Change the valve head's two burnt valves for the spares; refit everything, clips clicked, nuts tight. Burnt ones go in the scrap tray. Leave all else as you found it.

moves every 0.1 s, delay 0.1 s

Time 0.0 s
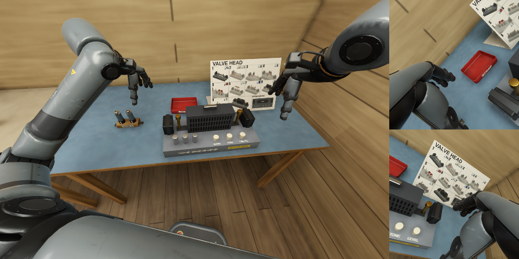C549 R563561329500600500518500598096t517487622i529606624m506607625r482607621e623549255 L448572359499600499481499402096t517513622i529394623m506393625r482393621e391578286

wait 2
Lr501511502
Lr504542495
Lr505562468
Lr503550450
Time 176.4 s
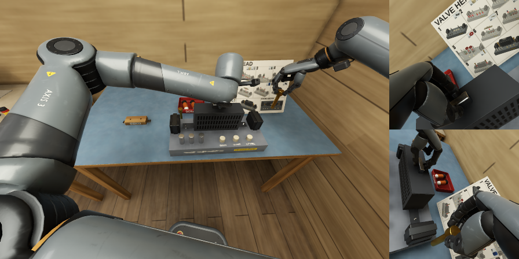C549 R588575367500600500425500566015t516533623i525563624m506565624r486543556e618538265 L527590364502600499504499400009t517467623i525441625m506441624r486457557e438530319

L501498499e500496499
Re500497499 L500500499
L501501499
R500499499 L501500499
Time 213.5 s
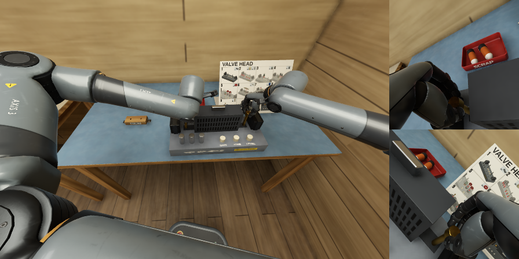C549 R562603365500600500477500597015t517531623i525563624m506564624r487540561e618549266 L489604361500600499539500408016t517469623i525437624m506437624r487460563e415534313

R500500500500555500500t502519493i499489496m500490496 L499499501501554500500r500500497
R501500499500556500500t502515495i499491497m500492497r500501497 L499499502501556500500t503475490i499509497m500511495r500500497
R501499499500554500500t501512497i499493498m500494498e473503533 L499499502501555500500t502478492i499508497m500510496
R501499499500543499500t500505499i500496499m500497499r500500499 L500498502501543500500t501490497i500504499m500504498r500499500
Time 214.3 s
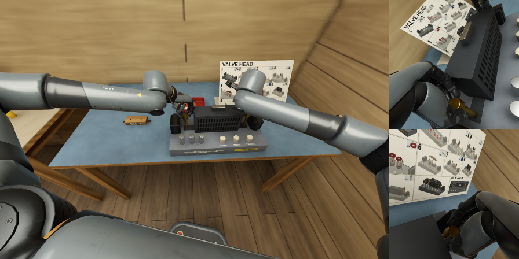C549 R562603365499600501579500561020t517529623i525566625m506565625r487540559e605558282 L489604361500600500433500426020t518473623i525436624m506436624r487459561e397532298

R500501500499465499500t500497499i500502499m500503499 L499500501499465500500i500498500
R500501500499451500500m500502500 L500500500500451500500i500500501
R501500500499445501500t500499500i500501500 L501499500501445500500i500501500
R501500500500444501500t500499501r500500503e522489470 L502500500500444500500
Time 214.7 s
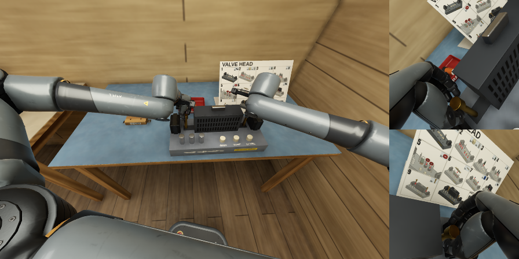C549 R562603365500600499528501596025t517527622i525568624m506568624r487540559e615555272 L489604361500600500489500401023t517474623i525434624m506434624r487459561e402535305

R501500500500444501500t500499501r500500505 L501500500500444500500t501499500
R500500500500447500500r500500505e508483488 L500500500500447500500e541504526
R500499501500451501500r500500504 L500500500500452501500
R500498501500456501500t500501500m500499500r500500503 L500500499500456501500t500501501i500499501m500500501r500500506
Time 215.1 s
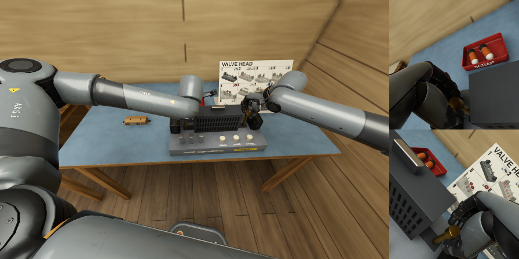C549 R562603365501600499453502588026t517526623i526569624m506568624r487540565e618549266 L488604361501600500562500422022t517473623i525435624m506434624r487459561e418538315

R499498501501466501500t500505500i500496500m500496500 L501500499499466501500t500500501i500498501m500499501e530500512
R499499500501477501500m500496500 L501500499499478501500t501489498i500504499m500505499r500500503e521490506
R499500499500488501500i500496500m500496500 L500499499500489500500t500499500i500501500m500501500r500500501
R499499499500497501500t500503499i500499500m500499500 L499500499500497500500t500499500m500501500
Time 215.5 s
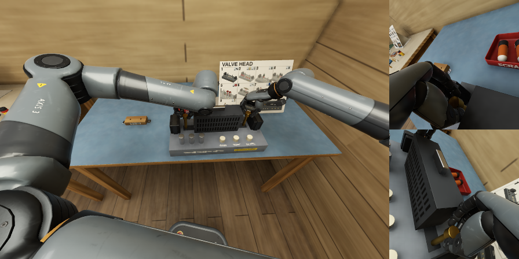C549 R562603365500600500424500565020t517529624i525565624m506564624r487540567e616550269 L489604361500600500586500449019t517470623i525435624m506434624r487460566e426536318

R499500500499514500500t501518494i499493498m500493497r500500498 L499500500500514500500t501486496i499508498m500507497r500500499
R500500500499532499500t503530488i499487495m500487494r500500497 L499500500500531500500t503471489i499515495m500514494r500500497
R499499499500541500500t504530487i499487495m500486493r500500497 L499499499500541500500t504466484i499517493m500517492e469493486
R499499500501544500500t504529488i499486495m500485494r500500497 L498499500500544501500t503468485i499515494m500515493r500500497
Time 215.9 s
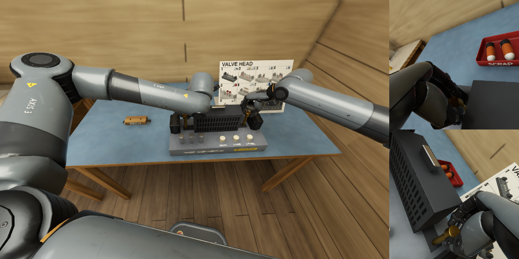C549 R562603365500600499447501585016t516531623i525564624m506564624r487540565e617549267 L489604361500600500567500426015t518468623i525437624m506436624r487460564e422536317

R499499500501545500500r500500497 L498499501501545501500t503469487i499515495r500500497
R499499500501549500500t504527490m500486494r500500497 L498499501501549500500t503471488m500515494
R500499500501553500500t504524491i499487496m500487494r500500497 L498499502500553500500t503473489i499513496m500513495r500500497
R500499500500555500500t503521492i499489496m500489495r500500497 L498499502500555500500t502477491i499510497m500511496
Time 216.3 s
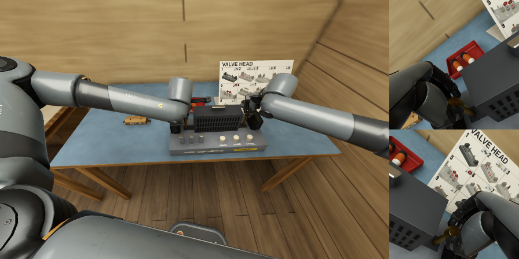C549 R562603365500600500513500599015t517532623i525564624m506564624r487540561e617551268 L489604361499600499504499400015t518469623i525437624m506436624r487460561e407534309

R500499500500555500500t503518494i499490497m500490496 L498499502501555500500t501481494i499508498m500509497r500499497
R500499499500541499500t502515495i499491497m500491496r500501498 L499498503502541499500t500485495i500506498m500507497e487493485
R501499499500519499500 L499498503501519499500t500487496i500505498m500506498
R501499499r500501499 Lt499489497i500504499m500504499r500499499
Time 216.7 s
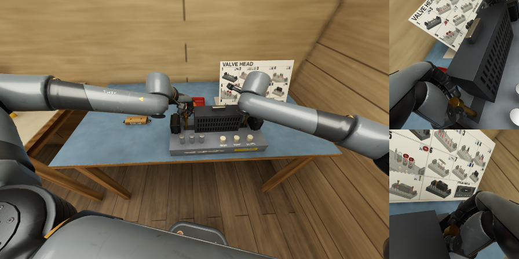C549 R562603365500600501571499570016t517532623i525565624m506564624r487541558e608555279 L489604360500600500441500419016t518470623i525437624m506437624r487459558e398533299

R501499499499501500500t501517494i499490497m500490496r500501499 Lt499488496m500504498
Rt502520493i499488497m500489496r500501499 Lt500482494i500506498m500506497r500499499
Rm500488495r500501499 Lt500483495
R501499499499503500500t501510497i500494498m500494498 L500498502501503500500t500492498i500503499m500503499
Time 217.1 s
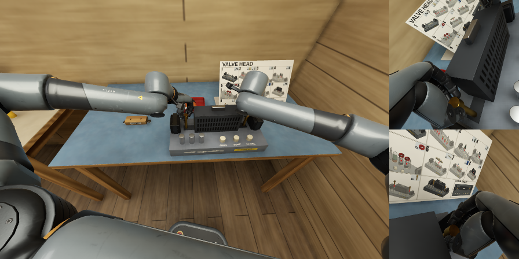C549 R562603365500600501572500569016t518532623i525565624m506564624r486542557e607556280 L489604360500600500440500420016t518470623i525437624m506437624r486458556e397532299

R500499499499509500500t500499500i500500499m500501500r500499501 L499498502501509500500t500501500i500499500m500500501
R500499499499509500500t500499500i500501500r500499501 L499498502501509500500t500501500m500499500r500501501
Rt500499500i500502500m500502500 Lt500501500i500498500m500498500
R500499499500488500500t500498500i500502500m500502500 L500500501499488500500t499501500i500498500m500497500
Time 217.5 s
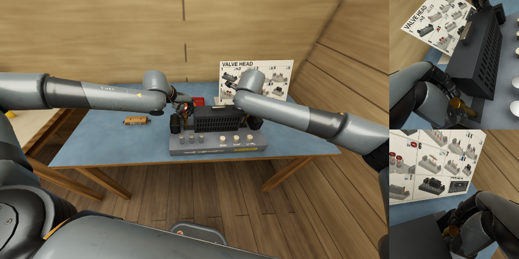C549 R562603365500600500579500562020t518530623i525567624m506565625r487542557e605556282 L489604361500600501433500426020t519473624i525436624m506436624r487458557e397532298

R501500500500467500500 L500500501499467500500t499501500i500497500m500497500
R502501500499453500500t500499500e528491469 L501500499500453499500
R502501499499446500500t500499500i500499500r500500501 L502500500501446499500
R501500499500445501500t500498500r500499504 L501500500500445500500
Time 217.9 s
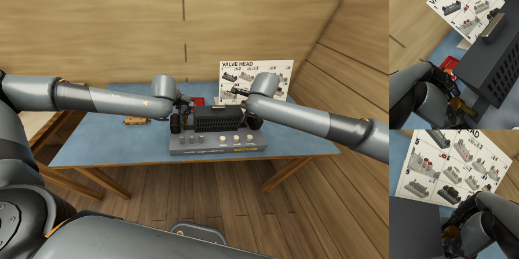C549 R562603365501600500539500592023t518528623i525568624m506567625r487542557e612554275 L489604361500600500477500403024t518474624i525433624m506433624r487458557e399534301

R500500500500447501500m500501500r500499505e515487478 L501500500500447500500m500499500r500501504
R500499501500450501500t499498500r500499505 L501500500500450501500i500499500r500501505
R500499500500453501500 L500500500500453501500t499501500r500501506
R500500500500455501500i500501500r500500503 L500500499499455501500r500500505e538506518
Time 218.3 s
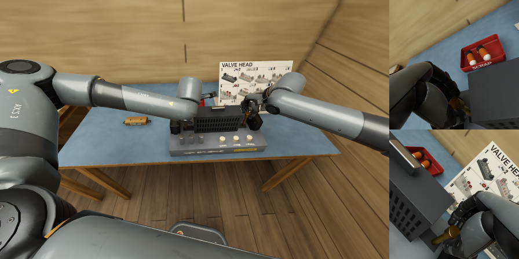C549 R562604365501600499464501593025t517526623i525567624m506568625r487540563e618550266 L489605361501600500551500414025t518474624i525432624m506432624r487460561e413538313

R500499501500463501500t500504501i500496501m500495500r500500503e495498509 L500500499499463501500t499495500i500503500m500504500r500500504e530500512
R499499501500474501500r500500503 L501500499500474501500r500500503e522493507
R499499500500485501500t500504500i500496500 L500499500500486500500m500504500
Rt500507498i500496499m500497499r500500499 Lt500499500i500499501m500501500
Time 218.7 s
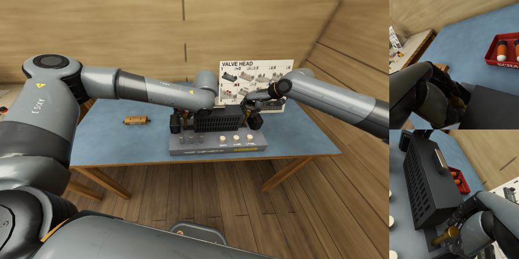C549 R562603365500600500424500565019t517528624i525565625m506564625r487540567e616549269 L489604361500600500586500448020t516471624i525435624m506435625r487460567e426537318

R499499499499509500500t501516495i499493497m500494497r500500497 L500500499500508500500t502486496i500505499m500506498r500500498
R500500500499527499500t502517494i499492497m500492496 L500500500500526501500t503473490i499512497m500512495r500500497e483493493
R499499500500539500500t502515495m500493497r500500497e507498489 L499499500500539500500t503476491i499511496r500500497
R499499499501544500500t502519494i499490497m500490497r500500497 L498499500500544500500t502479493i499509497r500500497
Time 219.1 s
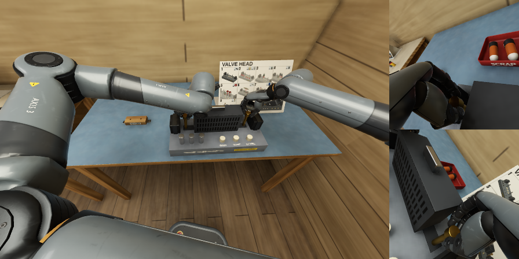C549 R562603365500600499442501582016t517531623i525564624m506564624r487540564e617548268 L489604361500600500571500429016t517469623i525436624m506436624r487460565e423536317

R499499499501546500500t503522492i499488496m500488495r500500497 L498499501500547500500i499509497r500500497
R500499500501549500500t503523492i499487496r500500497 L499499501501549500500t502478492r500500497
R500499500501554500500t503521493i499488496m500488495r500500497e487528518 L499499501501553500500t502480493i499508498m500510496r500500497
R500499500500556500500t503519494i499489497m500489496 L499499502501556500500t502482494i500506498m500509496r500500497
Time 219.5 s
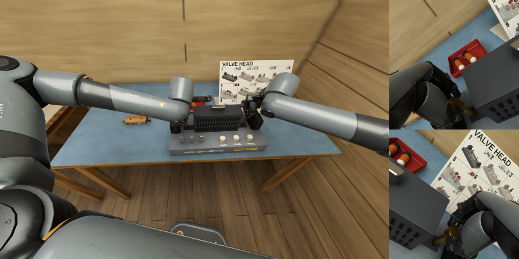C549 R562603365500600500519500598016t516531623i525564624m506564624r487540559e616554270 L489604361499600499498499400016t517469623i525437624m506437624r487460560e405534306

R500499499500555500500t503517494m500490496r500501498e473512533 L499499502501555500500t502483495m500508497
R500499499500548499500t501510497i500494498m500495498r500501499 L499498502501547499500t501490497i500503499m500504498
R500499499500532499500t499501500i500499500m500499500r500500501e481500520 L500498502501532499500t500499500i500501500m500501500r500500501
R501499498499517499500t499499500i500501500m500501500 L500498502501517499500t499500500i500499500m500499500r500500502
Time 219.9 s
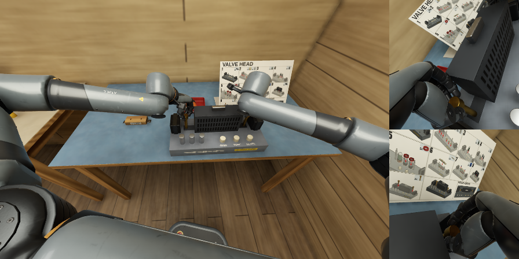C549 R562603365499600501573500568017t517531623i525565625m506564625r487541558e608558279 L489604360500600500440499420017t518471624i525436624m506437624r487460558e398533299

R501499498499507499500t500499500i500501500m500501500 Lt499500500i500498500m500498500
R501499499499492500500t500498499i500501499m500502499 L500500501500492500500t499500499i500497500m500497500
R500500500499471500500t500498500i500501500m500503500 L499500501500471500500t499501499i500497500m500496500
R500500500499455500500t500498500i500501500m500502500 L500500500500455500500i500499500
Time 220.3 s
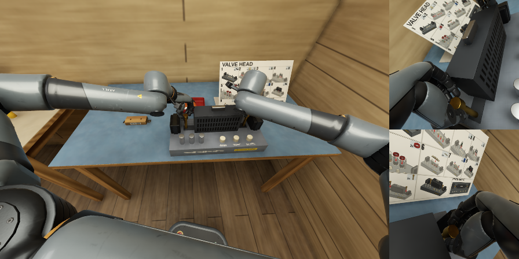C549 R562603365500600500566500575022t516528623i525568625m506567624r487541559e609557279 L489604361499600500448500415023t517474623i525434624m506434624r487460560e398533299

R501500499500447500500i500501500e527491468 L502500500500447499500
R501500500500444500500t500498500r500499502 L502500499500444499500
R501501500500444501500r500499505 L501499500500444500500
R500500500500446501500r500500505e510483485 L500500500500447501500t500501500r500500502e541503527
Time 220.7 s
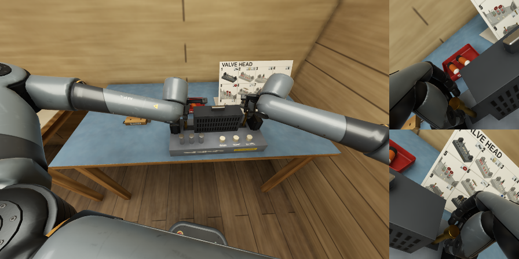C549 R562604365501600499493501600025t516526623i525568625m506568624r487540561e617553267 L489604361501600500525500403025t517474623i525433624m506432624r487460560e408537310

R501500501500450501500m500501500r500500504 L500500500500451501500i500499500r500500504
R501498501500454501500 L500500500500454501500r500500505
R499498500500462501500t501504500i500495500m500495500r500500502 L500500499499462500500t500496500i500503500m500504500r500500504e533503514
R498499500500474501500m500495500 L500501499499474501500e524494508
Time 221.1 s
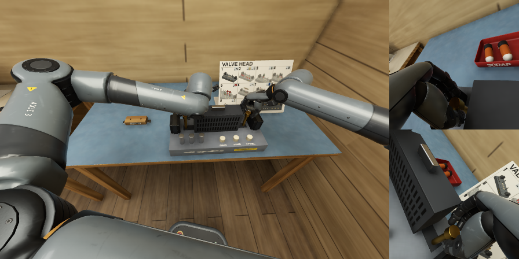C549 R562603365501600500437500578026t516526623i525568625m506568625r487540565e618549267 L489604361500600501575500434025t517475623i525433624m506432624r487460565e420538316

R499500500500486501500i500496500m500496500 L500500499499486501500m500504500e516491504
Rt500505499i500498499m500498499 L500500499500495500500t500496499m500502499
R500500500500508500500t501519494i499491497m500492496r500501498 L500499500500508500500t502482495i499508498m500508497r500500498
R500500500499526499500t503531487i499485494m500486493r500500497 L500500500500526500500t504469487i499515495m500514493r500500497
